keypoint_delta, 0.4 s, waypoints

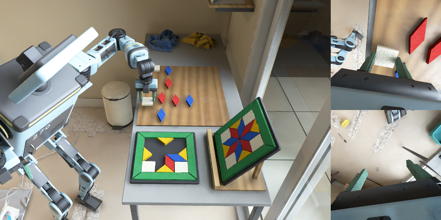R -477 737 461, 0 100 0, 67 0 75, 110. L -95 927 1121, 0 100 1, 100 0 -1, 56. Base. Camera 988, 0 67 74, 100 0 0

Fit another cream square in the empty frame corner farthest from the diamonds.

L513501356494500500506499500 B500500500
